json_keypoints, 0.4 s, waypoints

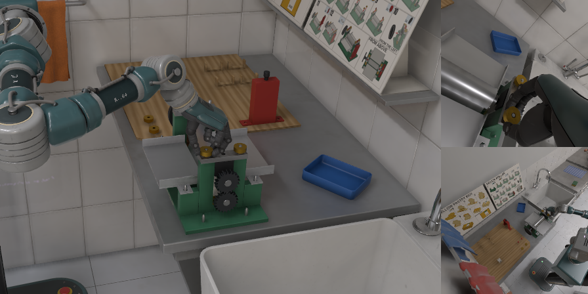R 414 -373 1029, -2 1 -100, 99 -12 -2, 20, tips 15 28 124, 25 62 125, 6 64 125, -10 42 57, -22 42 51. Base. Camera -12 -1479 1739, 33 79 -51, 93 -35 6
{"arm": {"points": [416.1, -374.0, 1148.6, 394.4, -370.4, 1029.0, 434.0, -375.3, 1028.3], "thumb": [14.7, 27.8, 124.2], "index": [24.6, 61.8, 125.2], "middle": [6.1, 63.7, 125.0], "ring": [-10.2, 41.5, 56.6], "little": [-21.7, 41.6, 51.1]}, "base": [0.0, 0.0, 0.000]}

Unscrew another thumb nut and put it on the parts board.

{"arm": {"points": [416.1, -374.4, 1148.4, 404.1, -381.2, 1028.5, 424.3, -365.8, 1028.3], "thumb": [17.5, 55.3, 114.3], "index": [22.0, 49.1, 120.8], "middle": [5.6, 51.2, 119.8], "ring": [-10.4, 41.7, 56.5], "little": [-21.1, 41.2, 51.3]}, "base": [-0.1, 0.0, 0.000]}
